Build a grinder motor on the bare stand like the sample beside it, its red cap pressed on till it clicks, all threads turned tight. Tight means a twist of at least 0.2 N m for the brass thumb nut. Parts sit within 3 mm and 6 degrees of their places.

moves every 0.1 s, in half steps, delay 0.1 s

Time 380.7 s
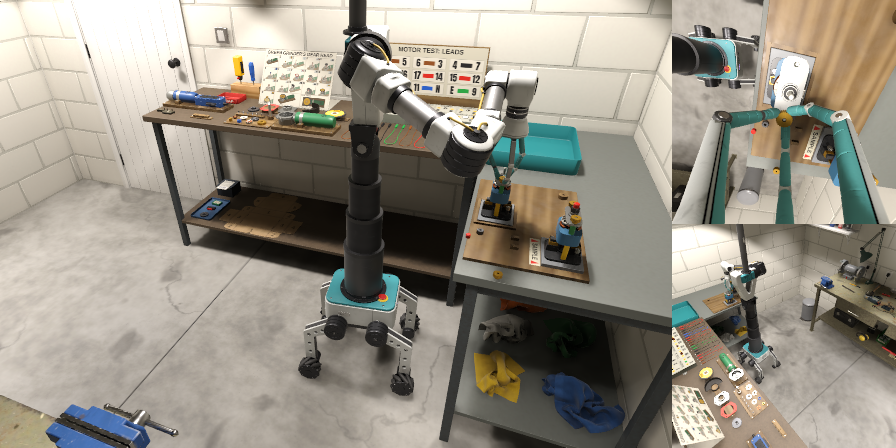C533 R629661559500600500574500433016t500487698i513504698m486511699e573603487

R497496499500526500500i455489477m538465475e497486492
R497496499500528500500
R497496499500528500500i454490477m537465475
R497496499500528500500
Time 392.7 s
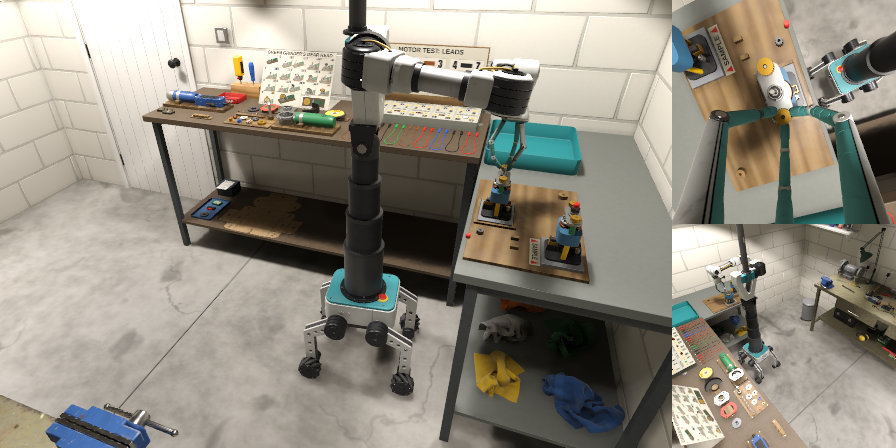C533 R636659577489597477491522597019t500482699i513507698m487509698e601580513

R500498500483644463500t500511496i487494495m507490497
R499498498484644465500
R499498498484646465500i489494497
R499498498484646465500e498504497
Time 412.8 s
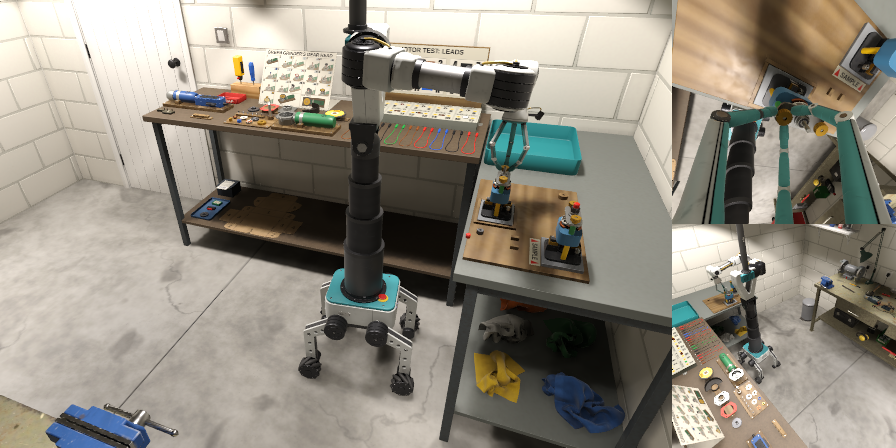C533 R636660577490597476457474414023t500482700i516509699m485509700e601576514

R498498501494554487500t500504499i496497499m504497499
R498498501490592478500t500508497i491495497m510493496
R498498504488620470500t500509497
R498498504485632467500i490497497e499504498
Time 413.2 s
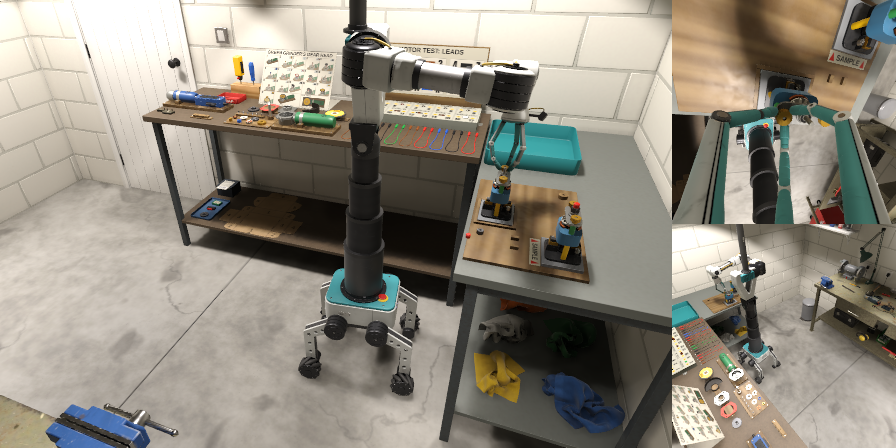C533 R636660577490597476422477441021t500484699i516507699m486510699e601577514

R498498504485634467500t500507498
R499498503485636467500i489498496m507491497
R499498503485636467500t500506498
R499498503484636468500
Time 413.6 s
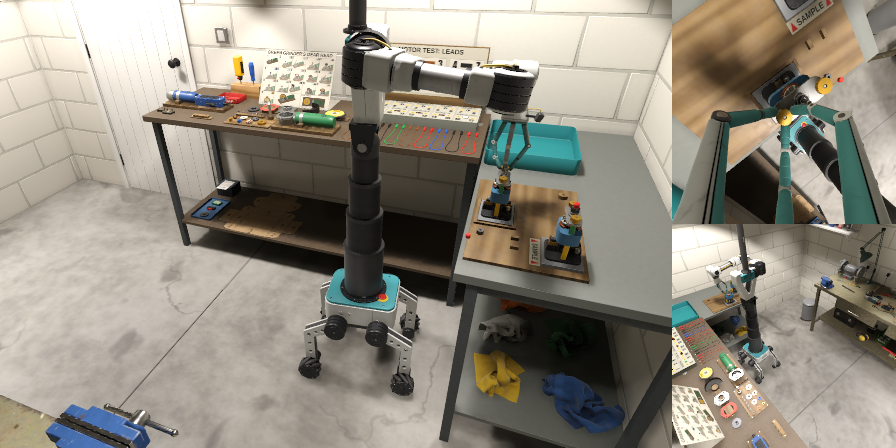C533 R636660577490597476402494517020t500484699i515509699m487510699e601578514

R499498503484634468500t500508498i489495496m507490497e499502498
R499498503484634468500t500509498i488494496m508489497
R499498503485634467500t500510497i487493495m509489496
R498498501485636467500t500511496
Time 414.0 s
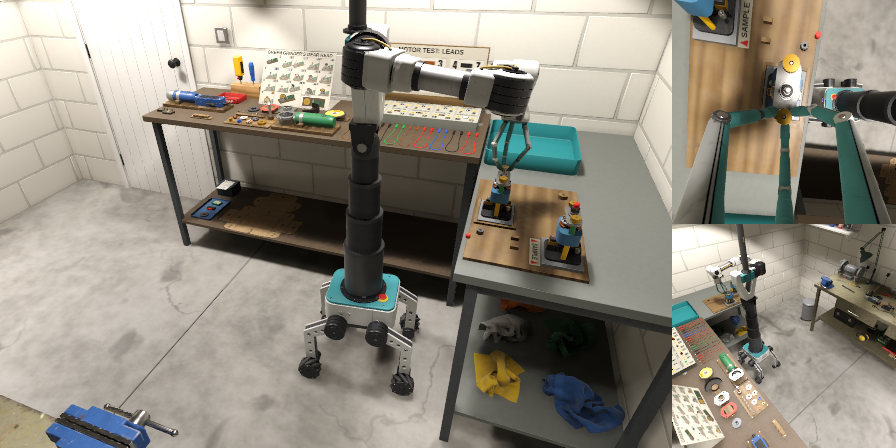C533 R636660577489597476443514581020t500483699i514508699m487509698e601579514

R500498500485636467500
R500498500484636468500t500508498i492497498m504492499
R498500501484636468500t500508497m504491498e499504498
R498500501484636468500t500510496i491495497m506490497
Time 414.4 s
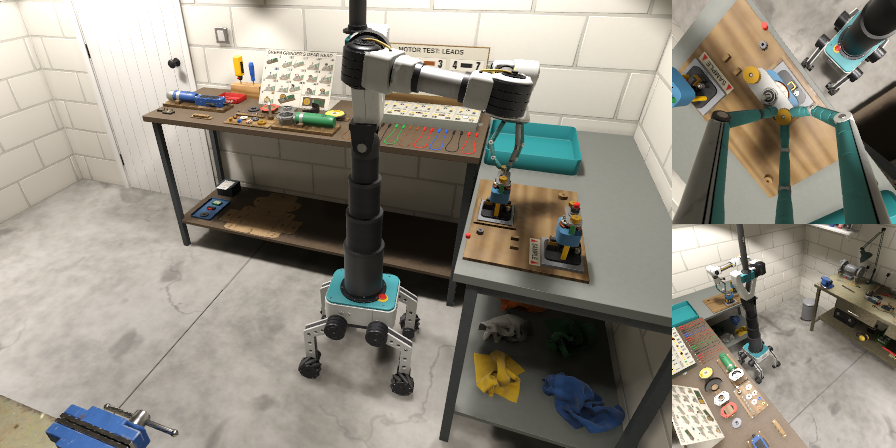C533 R636660577489597477521525594020t500483700i513509698m486509699e600581513

R498498501484634468500t500511496i490493497m509489496e500498500
R498498501484634468500t500510497i493493498m508491497e502476499
R498498501484634468500t500509497i495494498m506491497
R498498501484636465500t500510497i493493498m507490497
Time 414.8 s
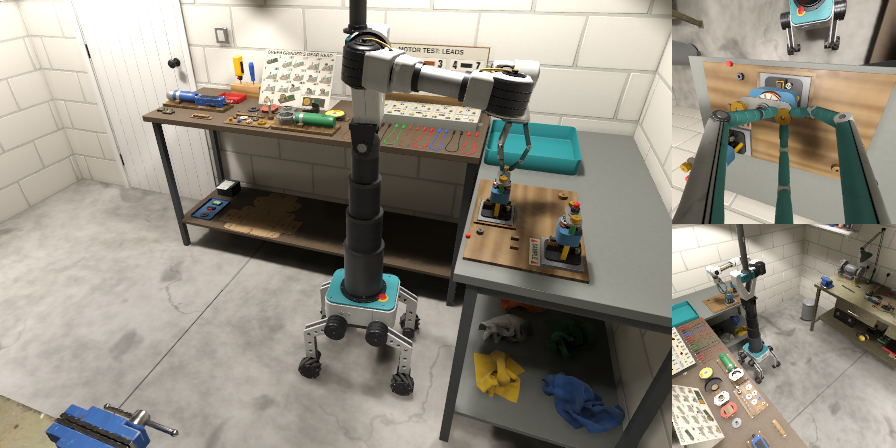C533 R637660577489597477580522556020t500483699i513509698m486508699e600580513

R497498502485636467500t500512497i491493497m509490496e499500498
R497498502485636467500t500509497i495495498m506493497
R497498502485634467500
R498500504484634468500
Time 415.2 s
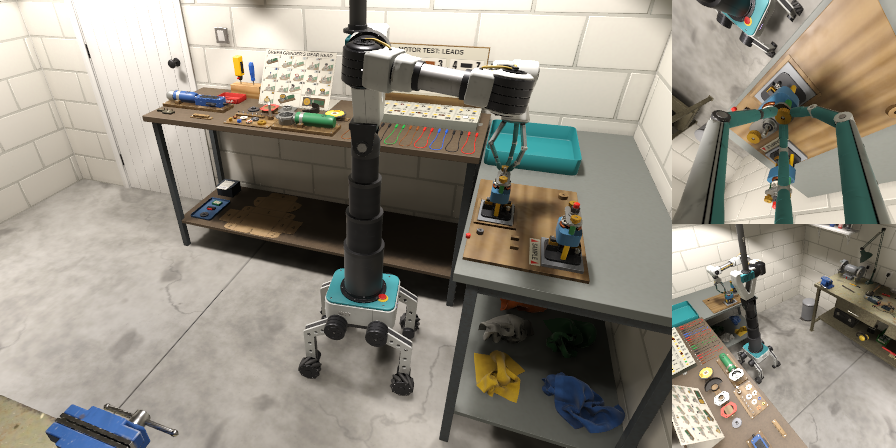C533 R636660577490597477595503470020t500483699i514509698m485508699e600579513

R498500504484634468500t500508498i495494498e499506498
R499500503485636467500
R499498503485636467500
R499498503485628467500i494494498m508491496
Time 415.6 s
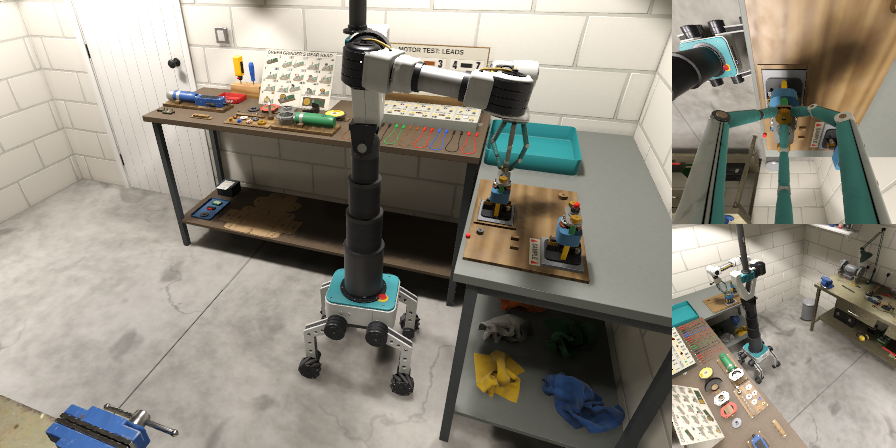C533 R636660577490597477545484412020t500484699i514509698m485509699e600580513

R499498503487592477500
Rt500507499m507491497
Rt500508498i492493497m509490496
R499500503i493494497m508491496
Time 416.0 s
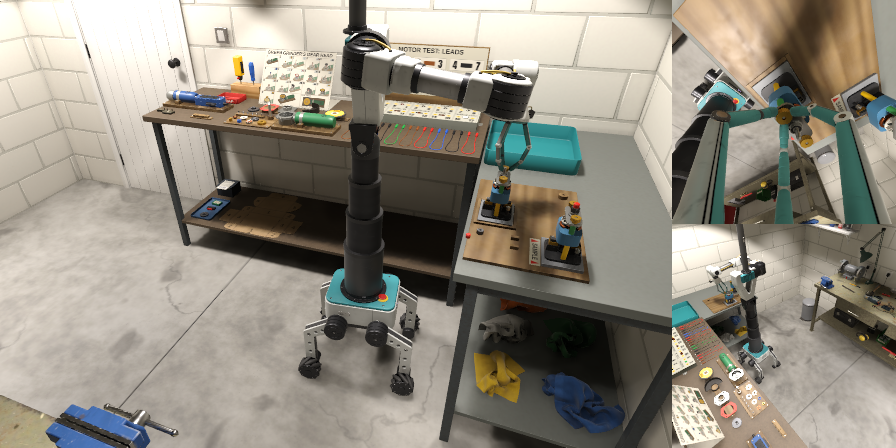C533 R636660577490597476505476403020t500483699i514508699m485509699e600581513

Ri492493497m510490496
Rt500507498i493494497m508491496
R499498503503476505500t500504499i497497499m504495498
R499494503508432516500t500499500i500499500m500499500
R499492503512392526500i501500500m499500500e499482496
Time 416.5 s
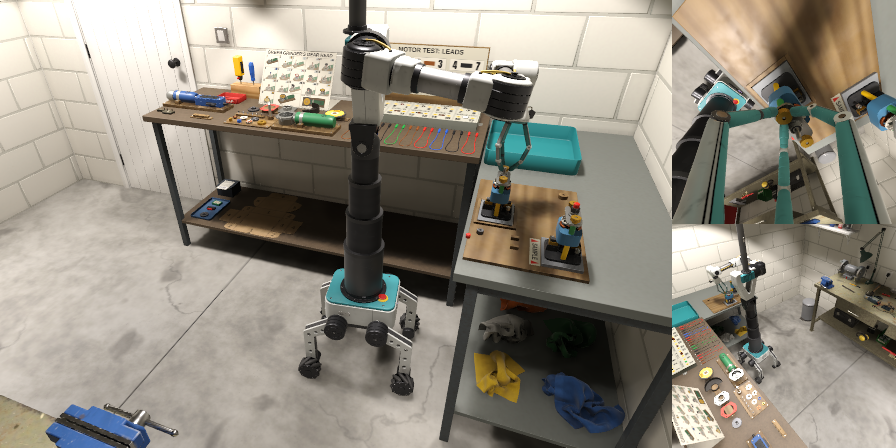C533 R636660577490597476512478403021t500483699i514509699m485509699e600581513

R499492503514370532500t500498500i502500500m499501500
R498494504514364532500t500498500i502501500m499502500
R497496502513362535500
R498498501515362533500
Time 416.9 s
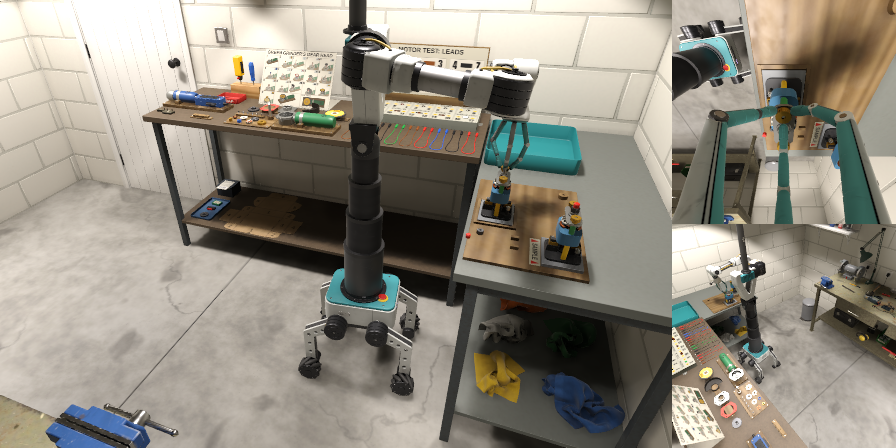C533 R636659577491597477577492437026t500480699i516510699m483510700e601579513

R498498501513362535500t500499500i501501500m498501500e501494502
R499498503516362535500i501501500
R499498503515360533500t500499500i501501500
R498498504516360535500i501500500e501494502
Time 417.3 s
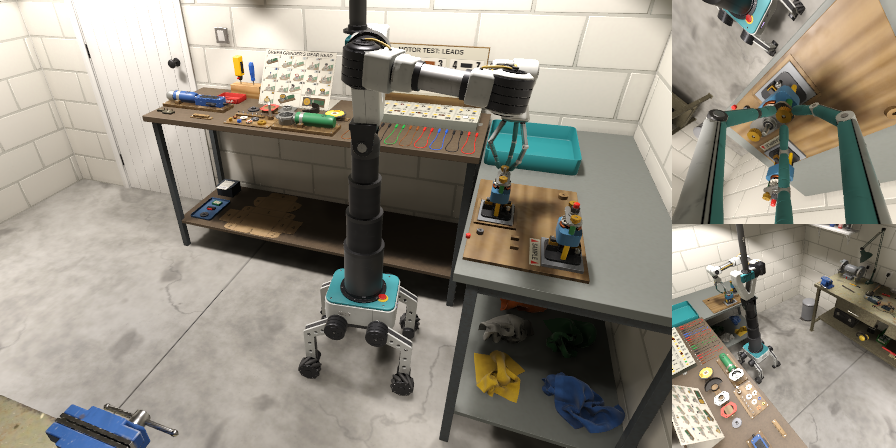C533 R636659577490597477598513512029t500479699i518511699m481511700e601578513

R497498502515360533500
R498498504515362533500
R499498503515362533500e502494503
R499498503513362535500
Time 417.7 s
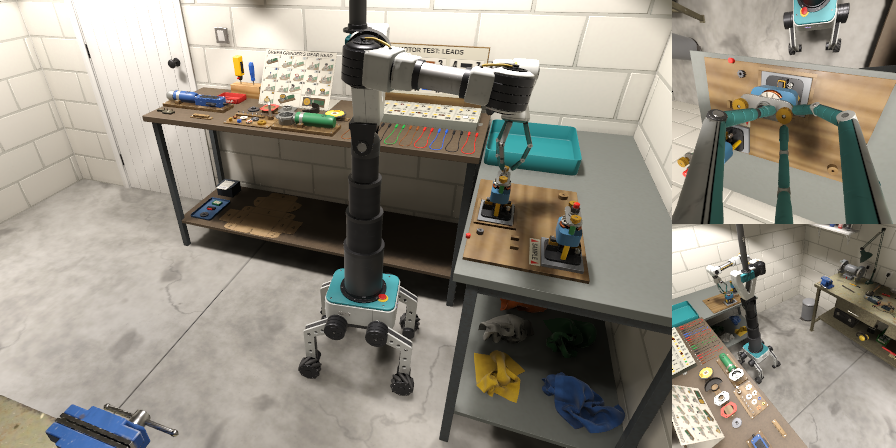C533 R636659577490597477562524574030t500479699i518511699m481511700e601577513

R499498503513360535500
R498498504515360533500
R497498502515362533500e500494500
R498498501515362533500
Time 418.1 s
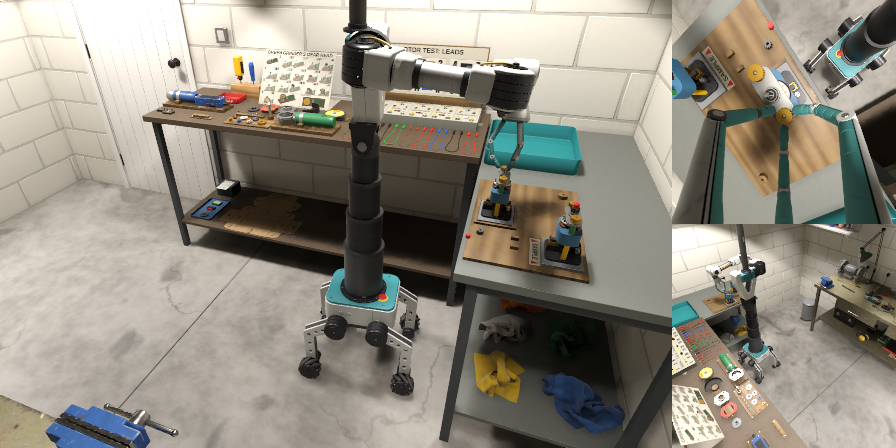C533 R637659577490597476483522596030t500479699i518511699m481511700e601576514

R498498501515362533500
R499498503516360535500
R498498504516360535500
R498498504515360533500e502492499
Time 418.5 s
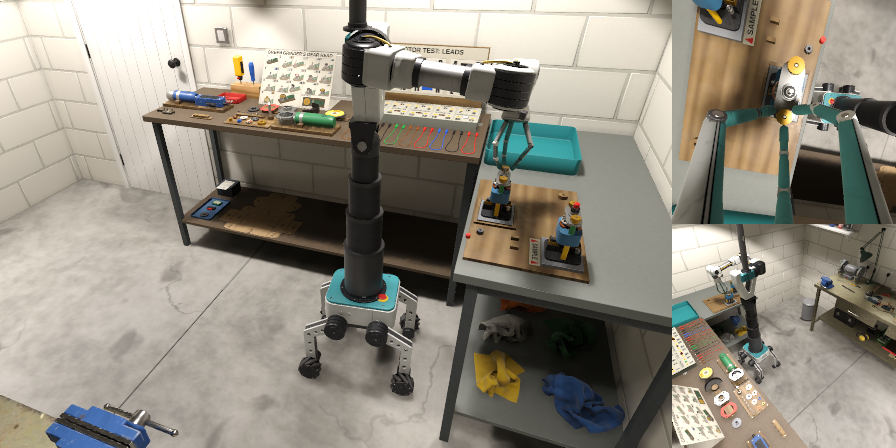C533 R636659577490597476411501545030t500479699i518511699m481511700e601576514

R498498504515362533500
R499500503515362533500
R498502501515362533500
R499504503511386528500e498496497
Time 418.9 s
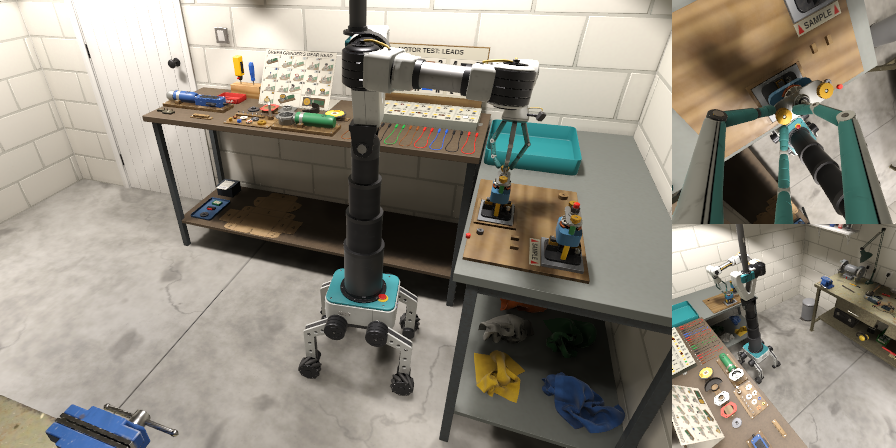C533 R636659577490597476408482466030t500479699i518511699m481511700e601575514

R497504502506428517500
hold
hold
hold
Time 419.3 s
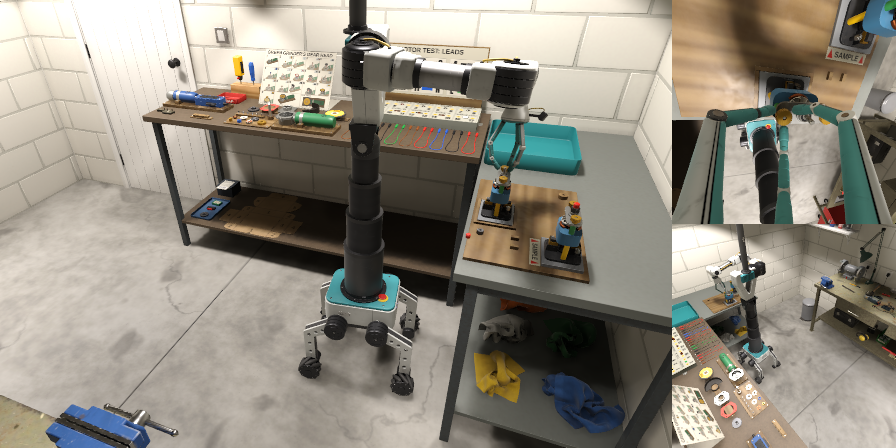C533 R636660577490596475432475431030t500479699i518511699m481511700e601574514

R499498503
Rt500501500i498499500m503498499
R499498503500502500500t500504500i496498500m505497499
R499498503500504500500m505497500
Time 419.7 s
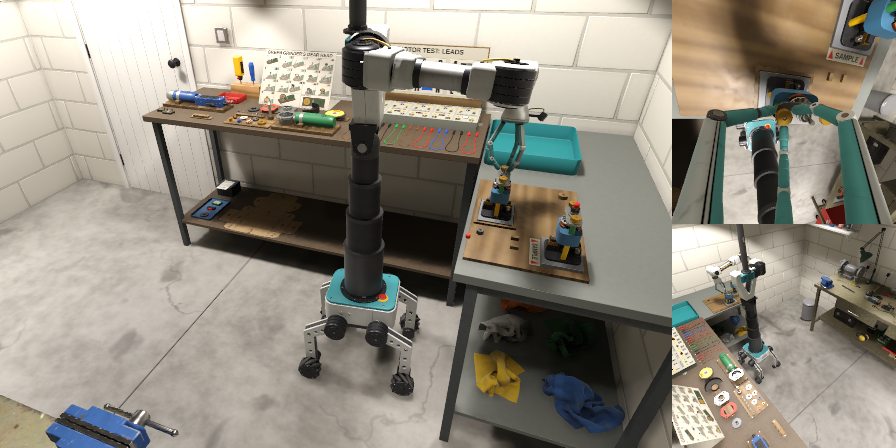C533 R636660577490596476432476431026t500480699i517510699m483510699e601574514

R498498501501510497500t500503500i496498500m500501500
R499498503498520494500t500504501i501500500m499501500
R499498503493554486500t500503499i495497498m506496498
R498498504490592478500t500506497i490494496m511493496
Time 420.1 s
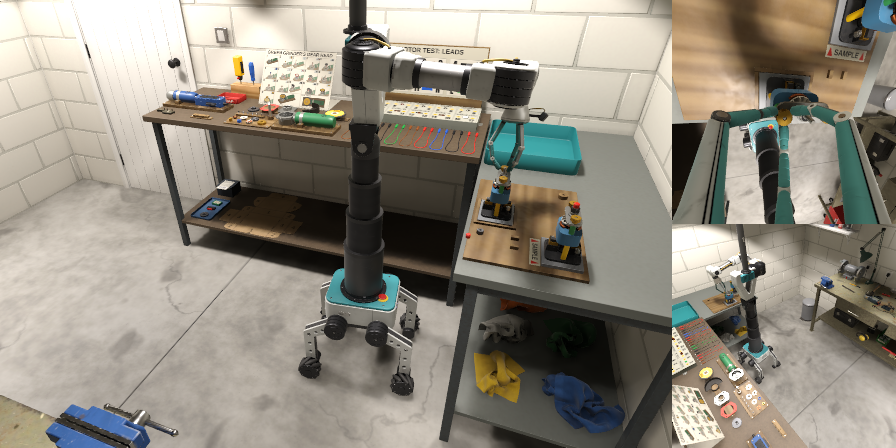C533 R637660577490597476423477440023t500483700i516509699m483510699e601574514

R497498502486620471500t500503498i493497498m507496498
R498498501486630468500t500504499i491497497m506496498
R498498501485634467500t500505499i489498497m506495498e499502498
R499498503485634467500t500506498i488498497m507495498
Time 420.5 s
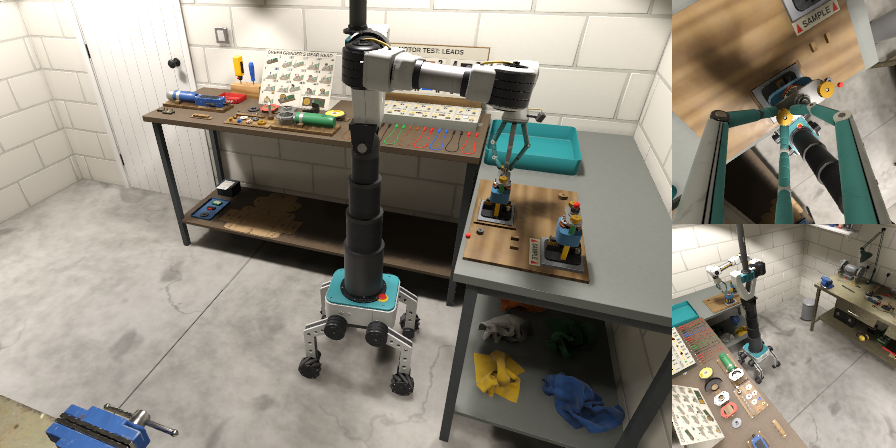C533 R636660577490597476401491508021t500483699i516507699m486509699e601576514

R499498503485634467500
R498498504484634468500
R498498504484634468500
R498498504484636468500e499500498
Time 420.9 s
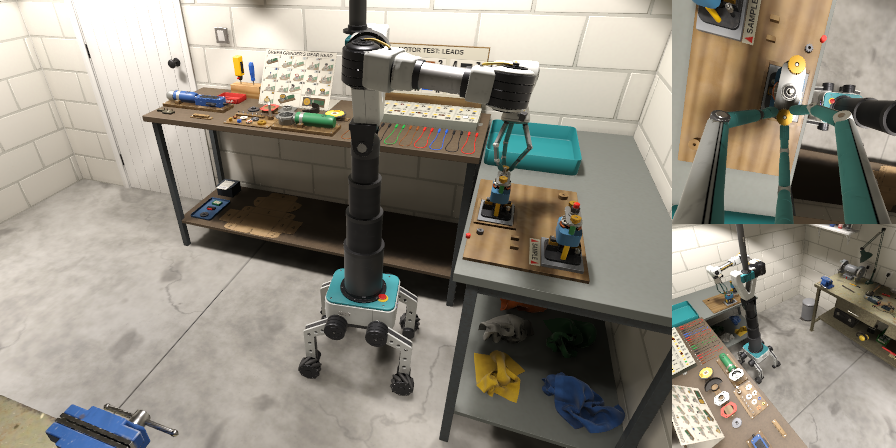C533 R636660577490597476436512576021t500483699i516507699m486509699e601577514

R498500504485636467500
R499498503485634467500
R499498503485634467500
R499498503485634467500
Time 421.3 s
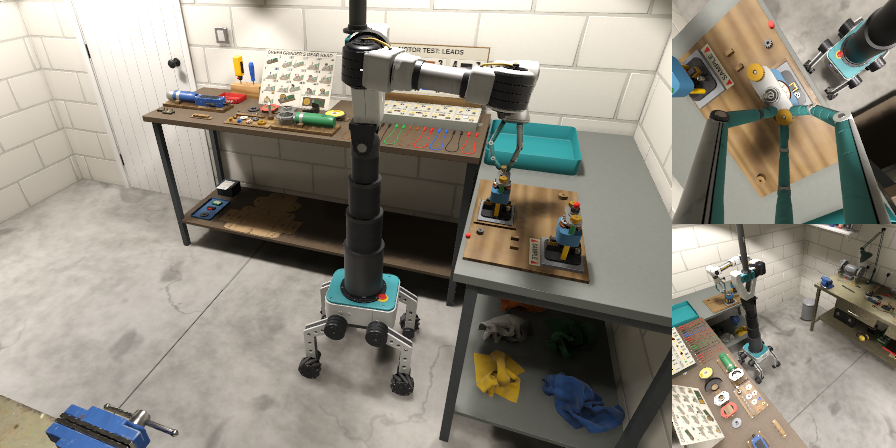C533 R636660577490597477502524597021t500483699i515507699m486509699e601577514

R499498503485636467500t500508498m506495498
R499498503484634468500t500509497i488496496m508494497e498502497
R499498503484634468500t500510497i487495496m509493497
R499498503484634468500t500511497i487495496m511493496
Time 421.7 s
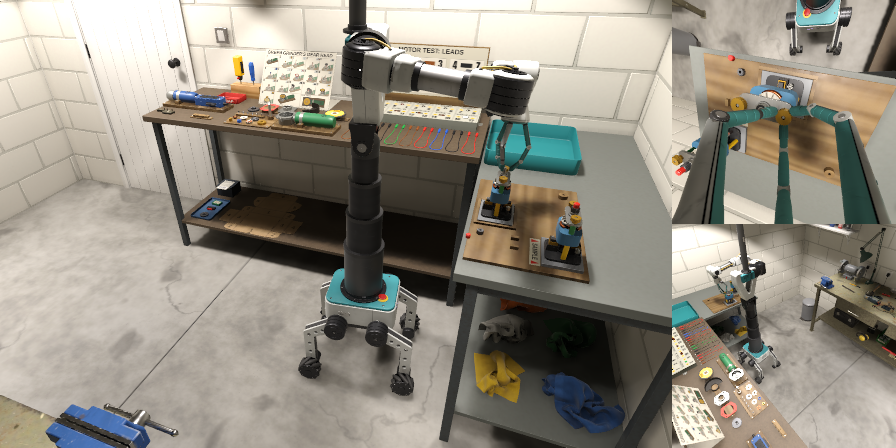C533 R636660577490597477580522556020t500482699i514507698m485507699e601578514

R499498503485636467500m511494496
R499498503485636467500
R499500503485634467500t500509497i489495497m510496496e498506497
R499500503484634468500t500510497i488494496m512495496
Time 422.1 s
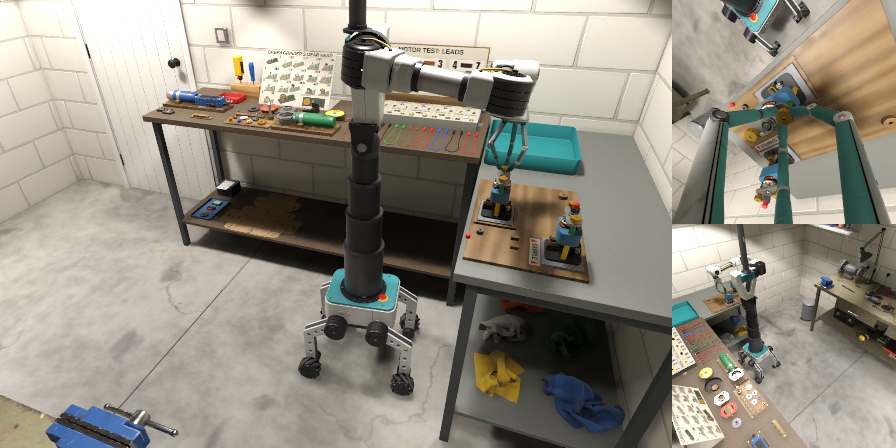C533 R636660577490597477598506480020t500483699i514508698m485507699e600580513

R499500503483634466500i488493496
R499500503483634466500m513494495
R498498501485634467500t500507498i490496497m511493496
R498498501486628468500t500505499i492501499m508492497e497506495
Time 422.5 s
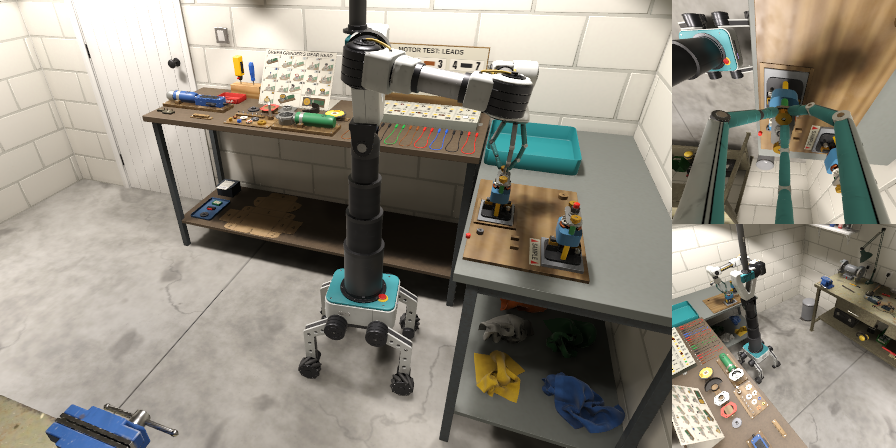C533 R636660577490597476554485417019t500484698i514505698m486511700e600582514

R498498501490592478500m507491496
Ri491502498m507490496
hold
R498498501499504498500t501506498i489501497m508490496
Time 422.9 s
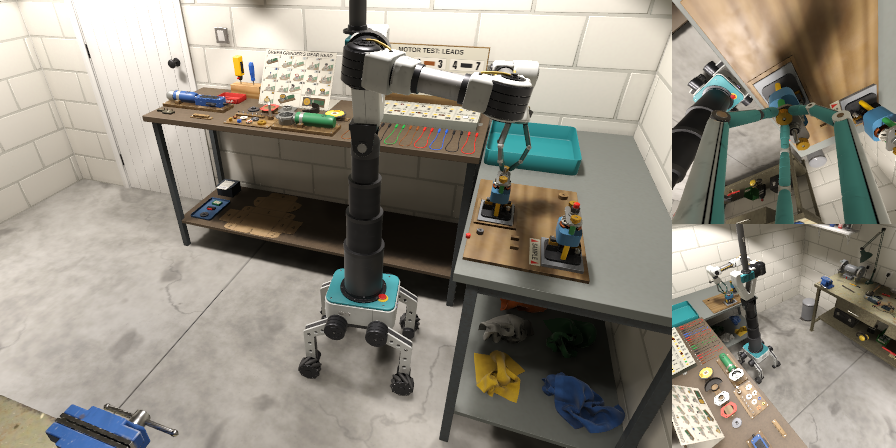C533 R637660577490597477516478404020t500484698i514506699m485510700e600582513

Rt501507498i488499497m509489495
Rt501508498i487499496m511488495
Ri487498496
R497496502502478506500t500504499i493499498m506494498
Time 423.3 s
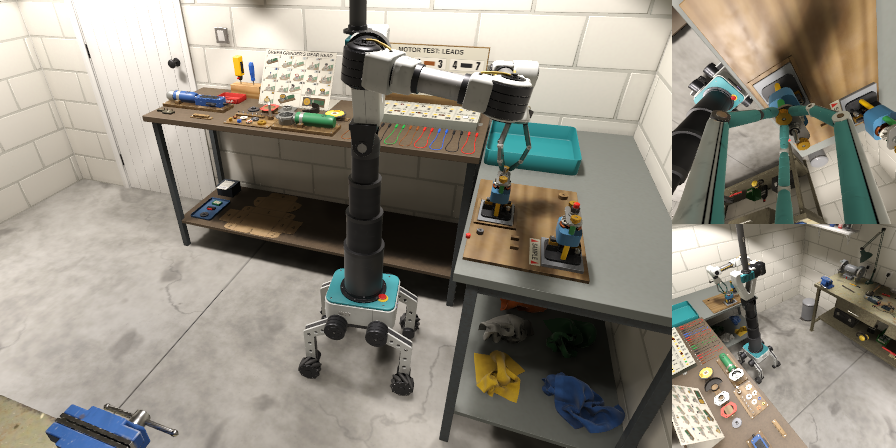C533 R637660577490597477515478404019t500484698i514506699m485509700e600582513

R497494502505440516500t500500499i501500500m500501500
R497492502508402523500t500499500i501501500m499501500
R497492502511382528500t500499500i502501500m499501500
R498494501512376530500t500499500i502501500m499501500
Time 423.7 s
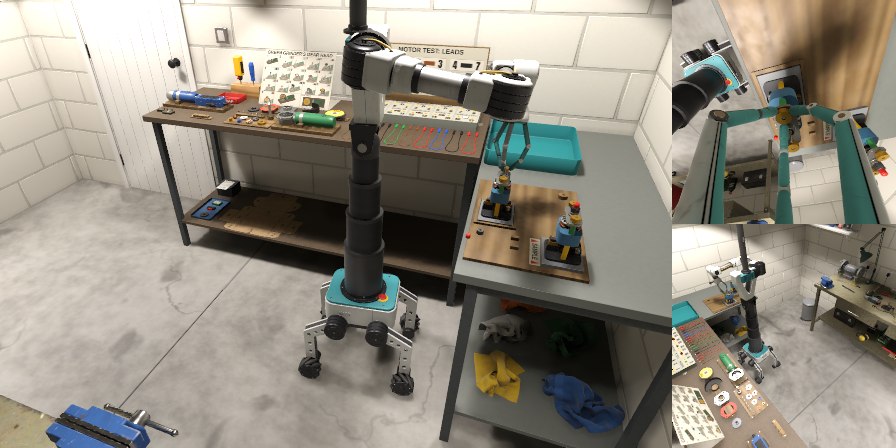C533 R636659577490597476558486420024t500482698i516508699m483510700e600581513

R499498503514376532500m498501500e501490502
R498498501517376527500t500499500
R497496499525374520500
R495496496530374514500
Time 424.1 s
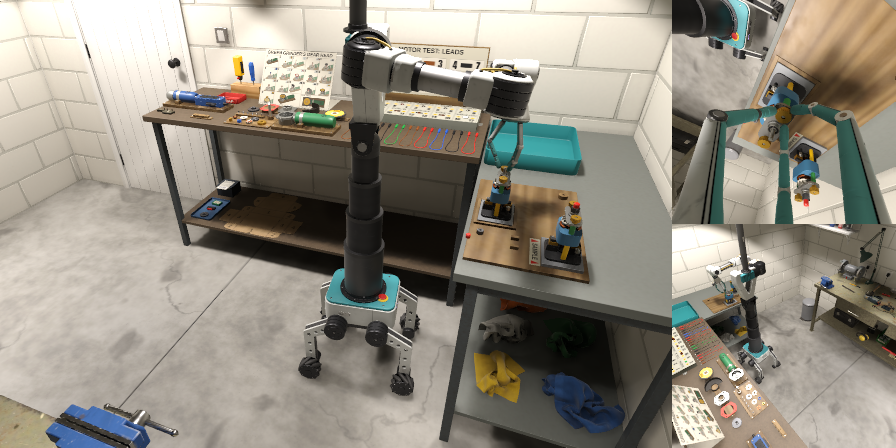C533 R637659577491597479598504479027t500481698i517508699m482511700e599580511

R494498494533374510500e461504440
R496500493532372505500i501501500e458504439
R497504495531372499500e455502439
R496504498525394498500i501501500
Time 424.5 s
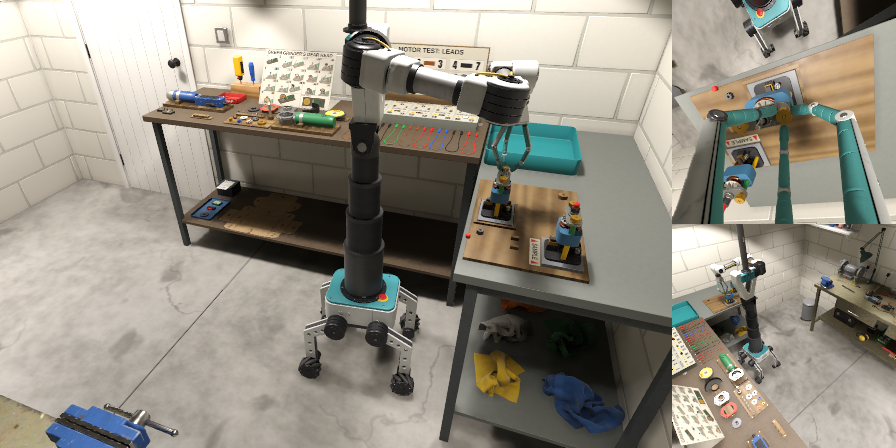C533 R636660576498600494585505552028t500481698i518509699m481511700e593581501

R497502499515434497500t500499501i501501500
Rt500498501i501501500
hold
Ri500501500
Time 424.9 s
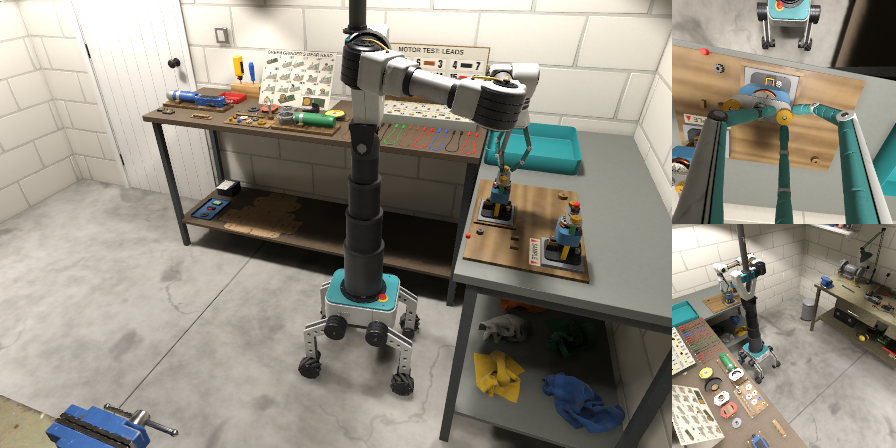C533 R636660576500600500567500575030t500479699i519510699m481511700e590581498

hold
Rt500502500i498500500m503498499
Rt500505500i496498500m505497499
R498498504500502500500m505497500
R498498504500504500500t500505500i496498500
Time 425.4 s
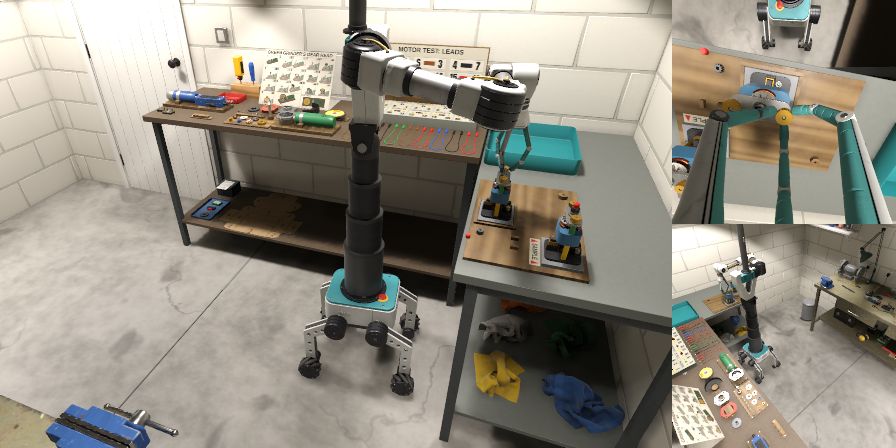C533 R636660576500600500567500574023t500482700i516509699m485509699e590581498

R498498504500506500500t500502499i498499499m502499499
R497498502500512500500t500506498i493496498m507496497
R498498504499520498500t500510497i488493496m512492495
R498498504499528498500t500511496i487492495m513492495
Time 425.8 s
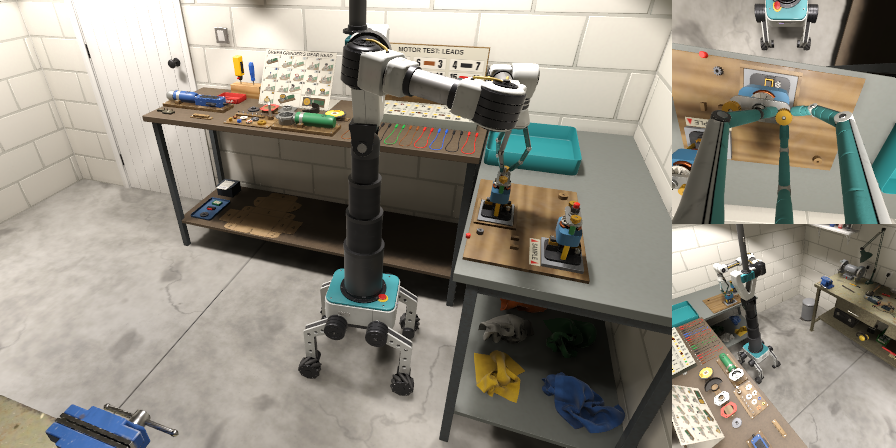C533 R636660576500600500572500570020t500483699i515509699m486509699e590581498

R498498504500536500500m512491495
R498498504500540500500
R499498503500542500500t500510497i488494496m511490495
R498496504500540500500
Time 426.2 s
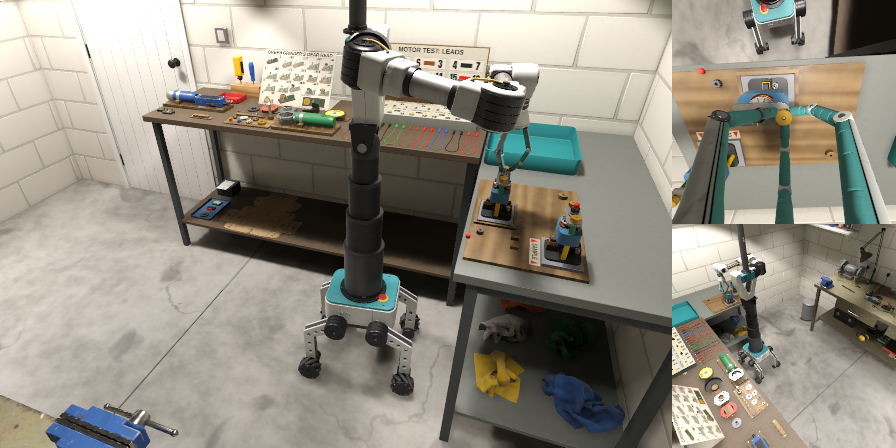C533 R636660576500600500585500553019t500484699i515507699m487509699e590582498

R498496504500536500500
R498496504500524500500
Ri487495495m510489495
hold
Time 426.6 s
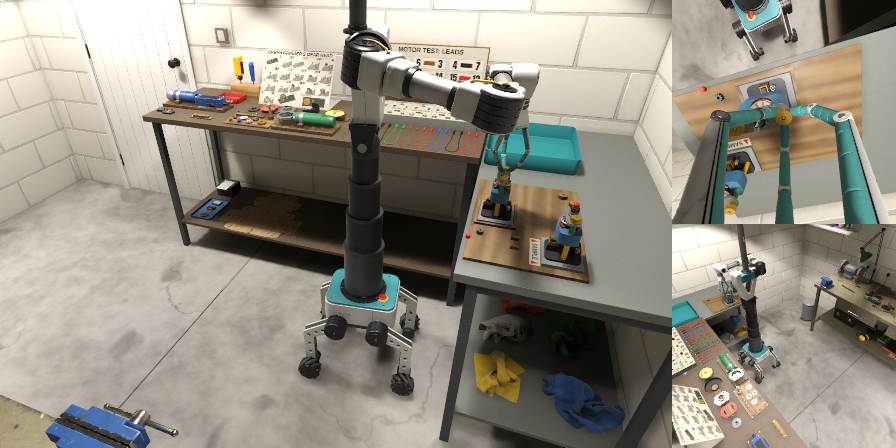C533 R636660576500600500592500538019t500484699i515507699m487509699e590583498

hold
R498498504500502500500t500513496i483493494m514486493
Rt500524491i470486487m527479486
R498496504500506500500t500533485i459479478m538473477
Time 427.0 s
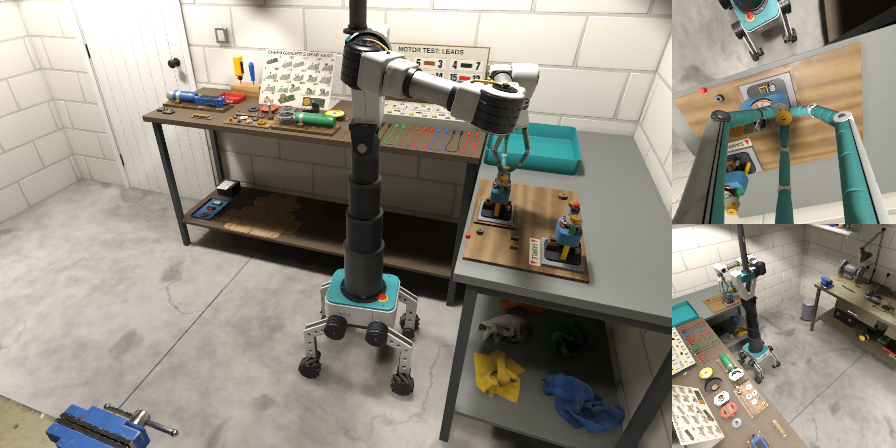C533 R636660576500600501593500538018t500484699i514508699m487509699e590583498

R497496502500508500500t500533485m538472477
R498496501500514500500
R499496503500518500500i461477478m538471476
R499496503500524500500
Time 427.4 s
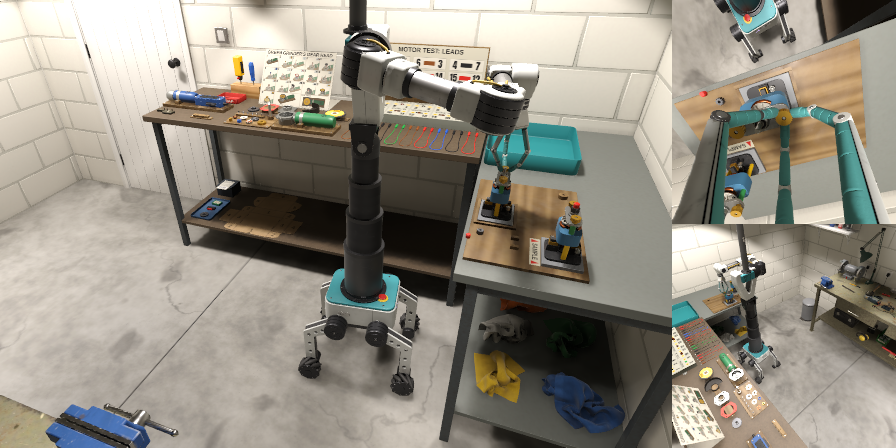C533 R636661576500600501595500531017t500485698i513509698m488509698e589583498

R498496504498526501500
R498496504500526500500
R498496504500526500500
R498496504500528500500
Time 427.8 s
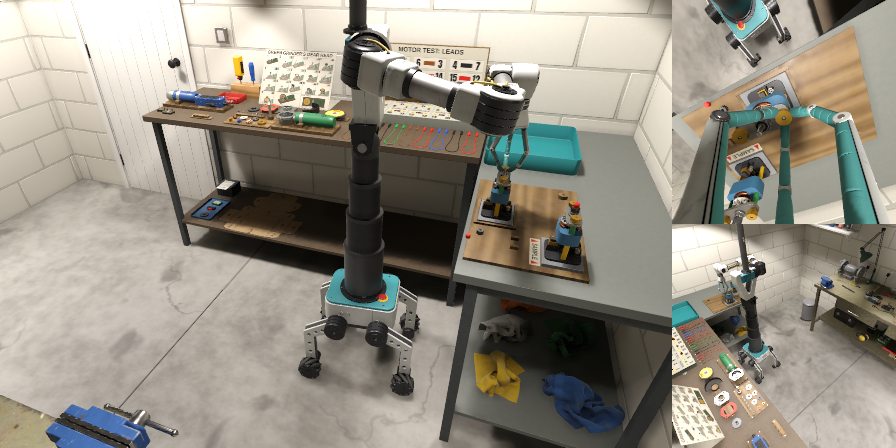C533 R636661576500600501599500517017t500485698i513508698m488509698e589584498

R498496504500528500500t500532486m537470477
R498496504498528501500e499496498
R498496504499526498500
R498496504499526498500
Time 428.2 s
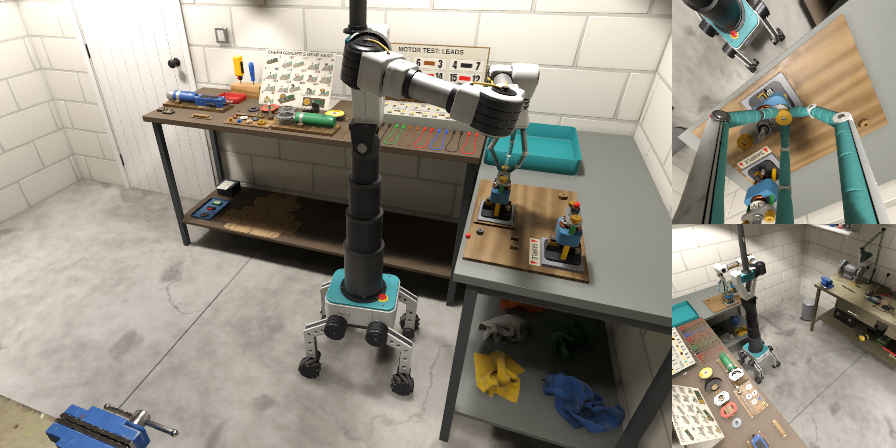C533 R636661576500600500600500501017t500485698i513508698m488509698e589584498

R498496504500526500500m536469476
R498496504500528500500
R498496504500528500500
R498496504500528500500
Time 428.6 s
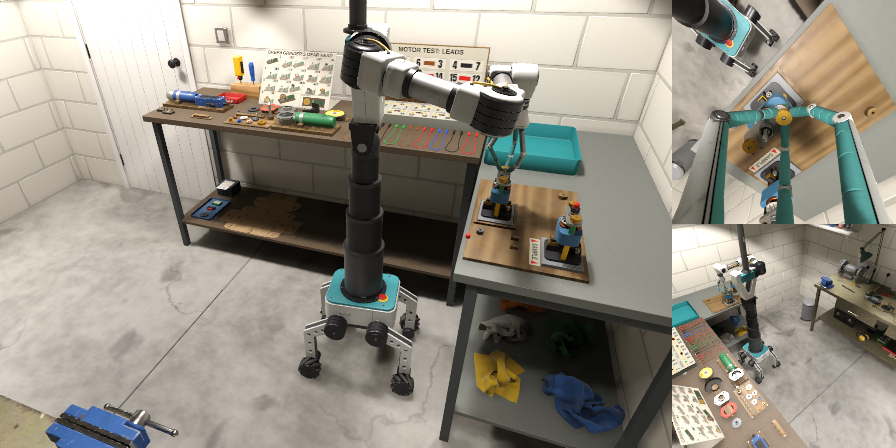C533 R636661576500600500599500485017t500484698i513508698m488509698e589585498

R498496504500528500500m535468476
R498496504500528500500
R498496504500526500500
R498496504500520500500
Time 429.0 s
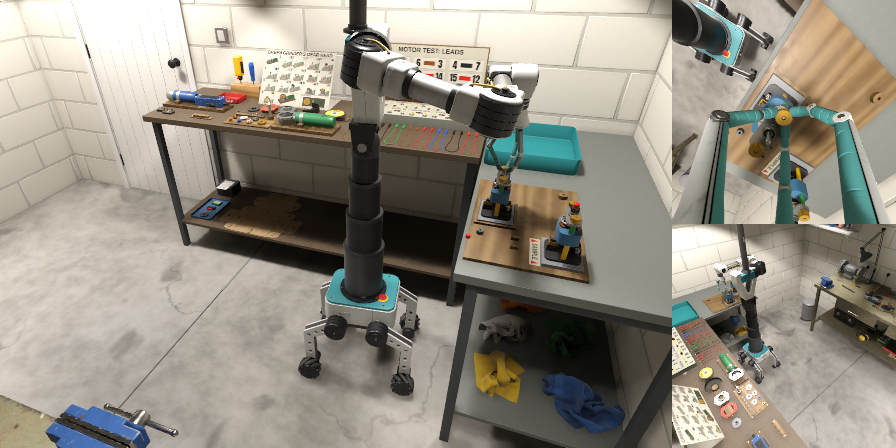C533 R636661576500600501595500470017t500484698i513507698m488509698e589585498

R498496504498516501500
R498496504498512501500i460480478m535467477
R498496504500510500500
R498496504500510500500
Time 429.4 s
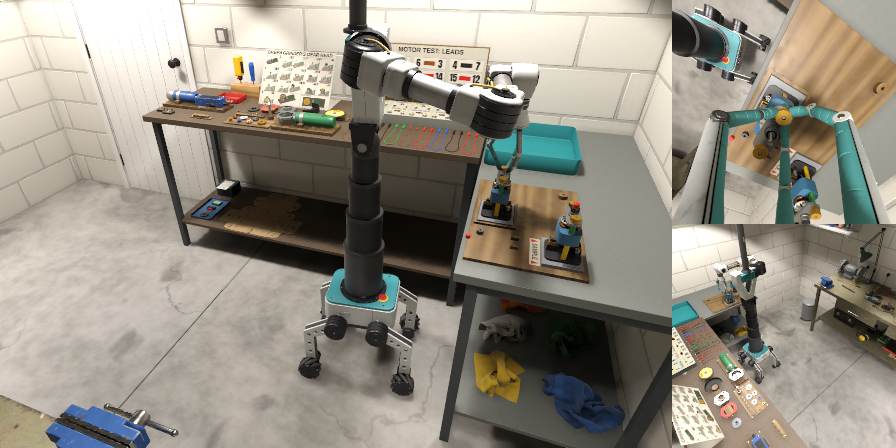C533 R636661576500600500593500463017t500484698i513507698m488509698e589586498

R498496504500510500500m534466476
R498496504500510500500
R498496504500510500500
R498496504500510500500
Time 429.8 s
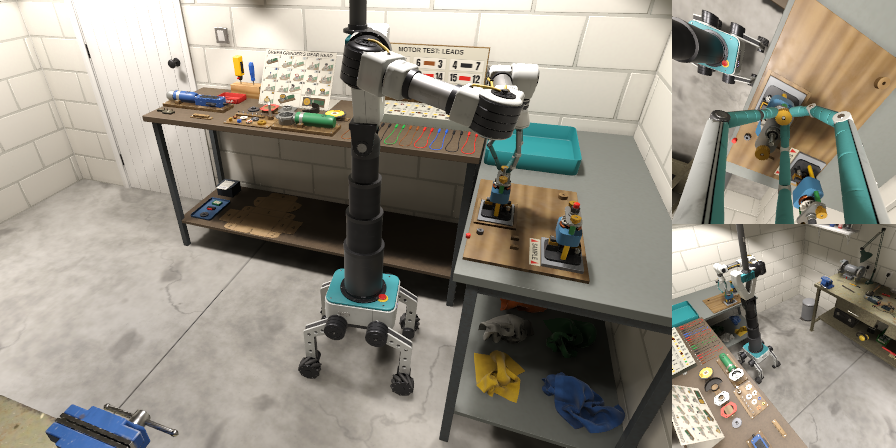C533 R636661576500600500591500458017t500484698i513507698m488509698e589586498

R498496504500510500500
R498496504500510500500
R498496504500510500500
R498496504500510500500i460481479m534465476
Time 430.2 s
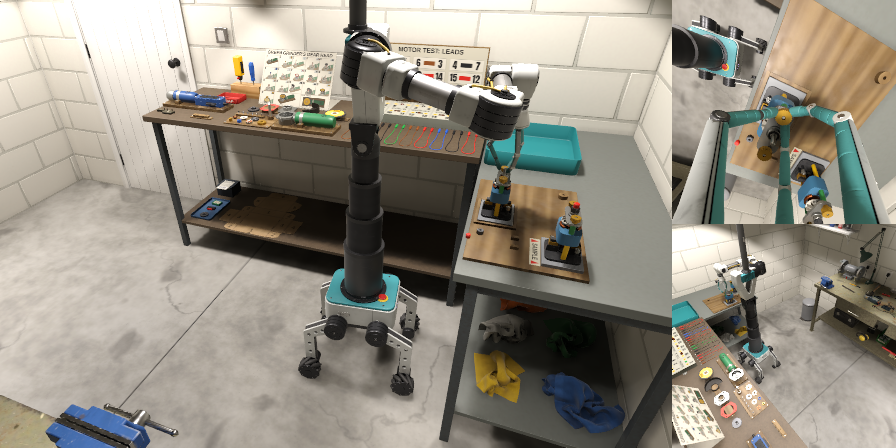C533 R636661576500600501588500453017t500484698i514507698m488509698e589586498

R498496504500508500500
R498496504500510500500
R498496504500510500500
R498496504500510500500
